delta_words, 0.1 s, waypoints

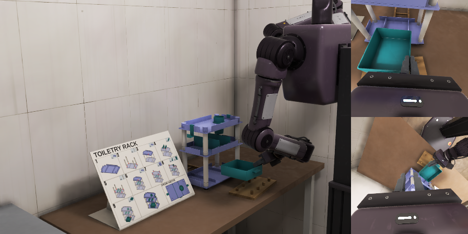R 429 286 1883, -1 100 0, -1 0 -100, 22. L 351 587 1736, -55 60 57, 72 0 69, 2. Base. Camera 685, -1 20 98, 100 3 0

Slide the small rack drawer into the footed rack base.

R left 1 tipaway 0 L left 2 down 17 near 5 tipaway 1 ccw 2 tipleft 1 close 2 B500500500
